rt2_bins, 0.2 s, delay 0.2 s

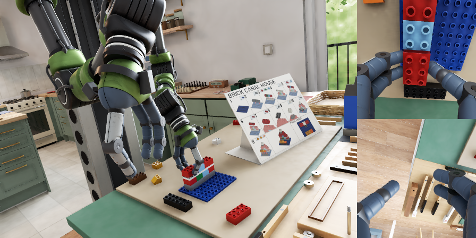R 600 -320 316, 0 0 -100, -33 94 0, 45, tips 0 -32 145, 12 30 146, -12 31 146. L 355 18 84, -3 0 -100, 100 -6 -3, 25, tips 0 21 144, 12 -22 146, -12 -21 146. Base. Camera 921 -531 467, -70 67 -25, 71 68 -17

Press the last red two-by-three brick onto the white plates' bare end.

0 128 128 128 128 128 128 163 128 128 128 128 128 128 128 128 128 128 128 125 128 128 128 255 128 127 127 128 128 128 128 128 128 128 128 128
